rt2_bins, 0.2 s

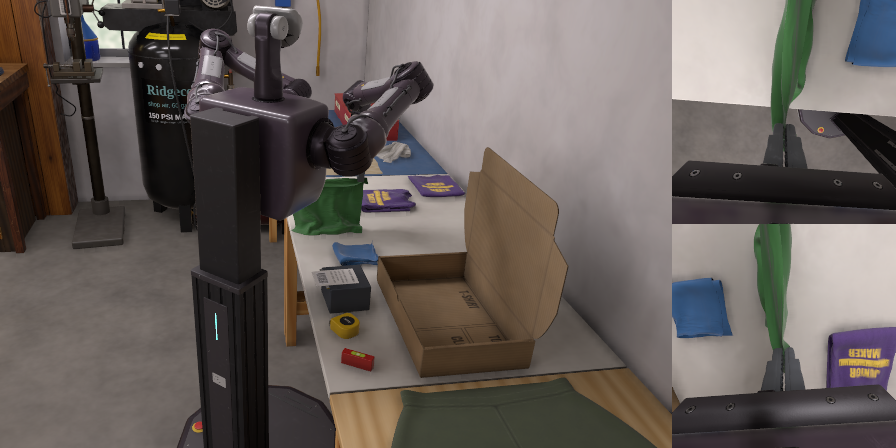R 516 -17 183, 0 0 -100, 74 67 0, 2. L 380 132 183, 0 0 -100, -74 -67 0, 2. Base. Camera -1108 -911 902, 77 47 -43, 53 -85 4

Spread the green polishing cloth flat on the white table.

0 139 138 117 128 128 128 253 139 138 117 128 128 128 254 128 128 128
